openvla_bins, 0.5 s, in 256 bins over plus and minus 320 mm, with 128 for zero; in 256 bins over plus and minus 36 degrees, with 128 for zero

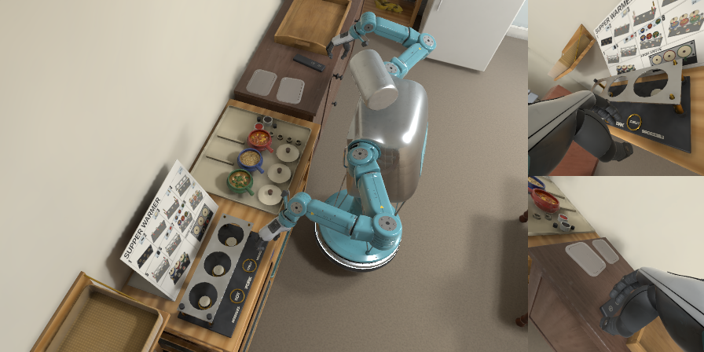R 348 -572 2103, -3 56 83, -98 -16 7, 37, tips 15 21 124, 24 73 125, 7 73 125. L 15 237 1583, -3 57 82, 85 -42 32, 44, tips 15 -18 124, 24 -76 126, 7 -77 126. Base. Camera 1579, 3 -56 -82

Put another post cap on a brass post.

128 128 128 128 128 128 99 128 128 128 128 128 128 128 128 128 121 81 164 124 197 228 117 128 128 128 128 128 128 128 128 128 128 128 128
